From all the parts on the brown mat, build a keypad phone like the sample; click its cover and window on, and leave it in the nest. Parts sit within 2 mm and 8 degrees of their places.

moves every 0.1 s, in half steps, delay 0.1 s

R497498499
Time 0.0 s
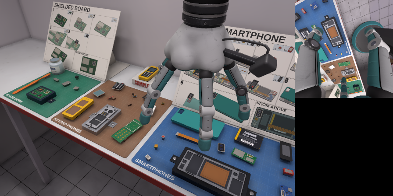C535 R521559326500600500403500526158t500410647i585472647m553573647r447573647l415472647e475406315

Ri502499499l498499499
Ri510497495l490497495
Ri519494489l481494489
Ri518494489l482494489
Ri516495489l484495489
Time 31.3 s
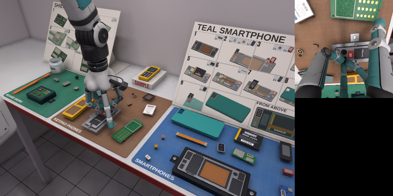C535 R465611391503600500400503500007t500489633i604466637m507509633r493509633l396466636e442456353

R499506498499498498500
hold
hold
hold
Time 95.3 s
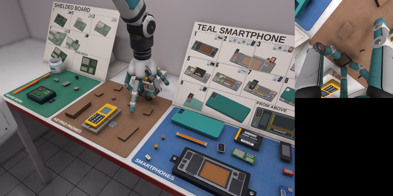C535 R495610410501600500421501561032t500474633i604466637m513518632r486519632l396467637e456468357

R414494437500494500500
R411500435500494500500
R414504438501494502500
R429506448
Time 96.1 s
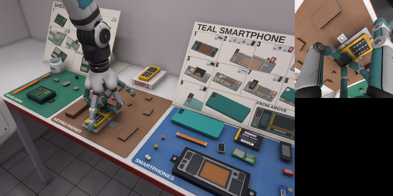C535 R465610388501600500417501555032t500474633i604466637m513518632r486519632l397466636e443455352

hold
R499500498
hold
hold
hold
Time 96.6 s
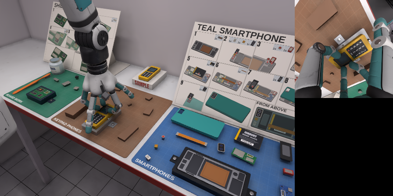C535 R464611388501600500417501555032t500474633i604466637m513518632r486519632l397466636e443455352

R502502499
R502504499501498502500
R500504500
hold
R499500498
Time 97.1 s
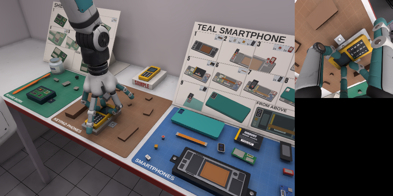C535 R465611388500600500416500555032t500474633i604466637m513518632r486519632l397466636e444455352

hold
hold
Ri501500499m500499500r500499500l499500500
Rt500500499i504499497m502502500r499501500l496499497
Rt500498500i508497493m504504500r498503500l493498494
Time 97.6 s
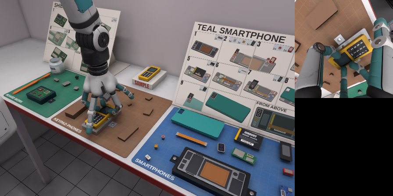C535 R464611388500600500416500555032t500474632i604466637m513518632r486519632l396466636e444455352

Ri508497493m504505500r497504500l492497493
Rt500497501
hold
hold
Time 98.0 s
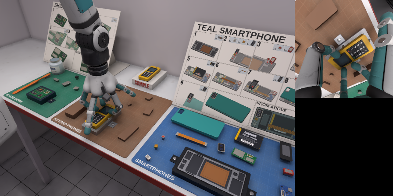C535 R464612388500600500416500555040t500472632i612463630m516523632r483523632l388463629e444456353

hold
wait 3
R501494497
R501490497t500502500m499499500r501499500
Rt500506500m497496500r503496500
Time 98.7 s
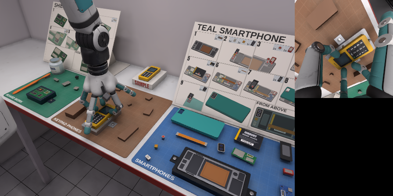C535 R465611388500600500416500555041t500471633i612463629m517523632r483523632l387463629e444455352

Rt500507500m495493500r505493500
Rm497496500
R500498500t500504500m497496500
Rt500504500m498496500r502497500
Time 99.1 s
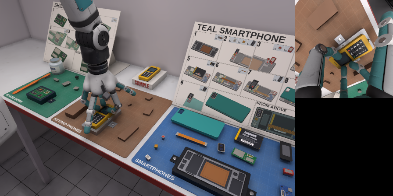C535 R465610388500600500416500555028t500478633i612463629m513518632r487517632l387463629e444455352

Rt500501499i499500501m499499499r501499499l501500501
Rt500501499i496501503m499499499r501498499l504501504
Ri501500500m500501500r499500500l499500500
Rt500502500i499501501m499499500r500499500l501501501
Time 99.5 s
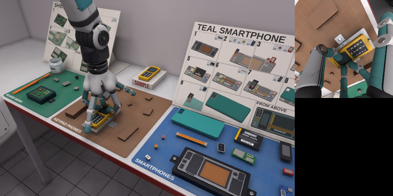C535 R464610388500600500416500555023t500480632i610464631m511516632r489515632l389464631e443455352

R502500499i498501502l501501501
Ri495502504l502501502
R502498499t500500501i502499498m500500501r501500501l497499497
Rt500501500i503499497m500499500r501500500
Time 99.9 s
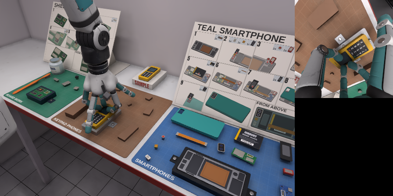C535 R465611388500600500416500555021t500482632i608465633m511515632r489515632l391465633e444455352

R501498497i501500500l498499498
R501502497t500500501i502499498m500499500r500499500l496499496
R501504497t500499500
R502506499
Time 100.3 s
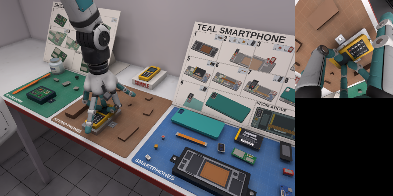C535 R465611388500600500416500555020t500482633i611464631m511514632r489515632l390465632e444455352

R499506498
R499504498500496500500i502499498r500500501l498499497
R499504498500494500500t500500501m500501501
Rr500501501
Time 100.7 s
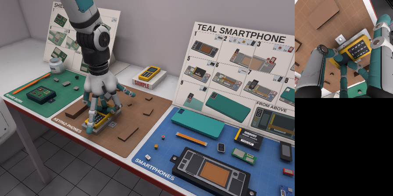C535 R465611388500600500415500553020t500482632i608464633m511514632r489514632l391465632e444456352

R501504497500498500500i504499496l498499498
R501508497t500500502l498499498
R499512498t500499502m500501502
R499514498r500501502
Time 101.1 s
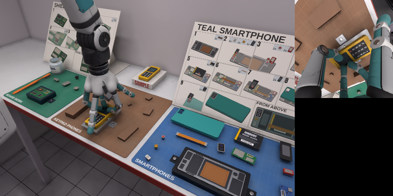C535 R465611388500600500415500552019t500483632i609464633m511514632r489514632l392465634e444456352

R499516498
hold
Rt500496503m501503502r498503502
R499508498r498504502
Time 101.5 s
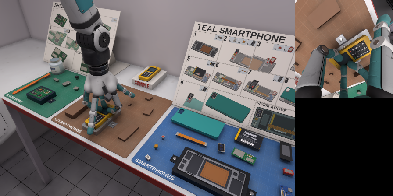C535 R465612388500600500415500552019t500483632i609465633m511514632r490514632l392465634e444456353

R499500498t500495503m501504502
R499492498t500492503m503507503r496507503
R499484498t500492503
R501486497t500495501m502502500r498502500
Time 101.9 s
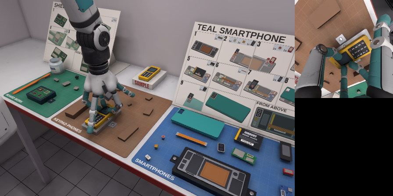C535 R465610388500600500415500552032t500476634i609465633m513519634r487520634l392465634e443455352

Rt500501499m500499499r500499499
Rt500503498
R499498498
Rt500500499m501501499r499501499l496499496
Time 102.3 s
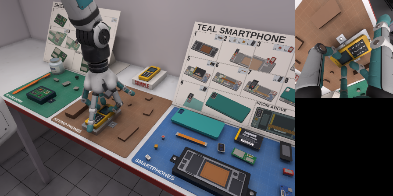C535 R465609388500600500415500552031t500476633i609465633m513519633r486519633l392465634e443454351

R499494498t500495499m503504499r497504499
R499490498t500492500m505507500r495507500l497499498
R499480498t500490504m507508504r494508504
R499472498t500490507m507509508r493509508l496499496
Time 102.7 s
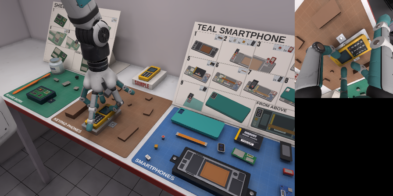C535 R465608388500600500415500552042t500471633i609465633m516523633r483523633l391465633e443454351

R499460496t500491508m505507508r495507508l496499496
R497452493t500494506m504506507r496506507l497499497
R496444489
R494440485
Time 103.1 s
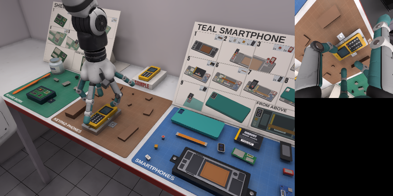C535 R464599387500600500415500552063t500461642i609465633m523532642r477532642l388464629e440448345

R492438484
R491438482
R491444482t500499501
R494448483
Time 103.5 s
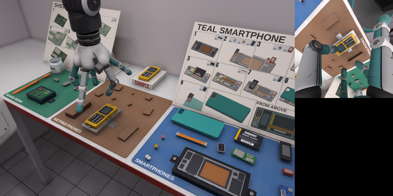C535 R463586384500600500415500552065t500460642i609465633m524533643r476533643l387464629e434441335

R494458485
R494466489
R495478491
R498486494
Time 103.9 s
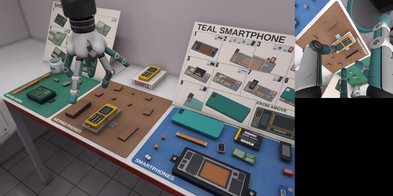C535 R461578382500600500415500552066t500459643i609465633m524533643r476533643l387464629e429436327

hold
R501496497
hold
hold
